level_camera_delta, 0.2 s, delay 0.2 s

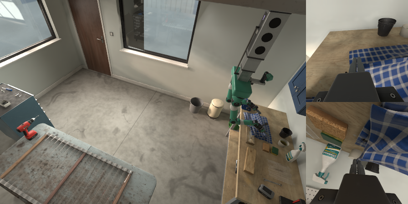R 1461 1585 1075, 78 53 -32, 23 23 95, 2. L 1545 1593 1445, 80 53 -29, -34 0 -94, 2. Base. Camera 2569, 2 70 71, 100 -3 0

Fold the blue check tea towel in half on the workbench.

R547548483504499516498 L548542483505498513503 B500500500
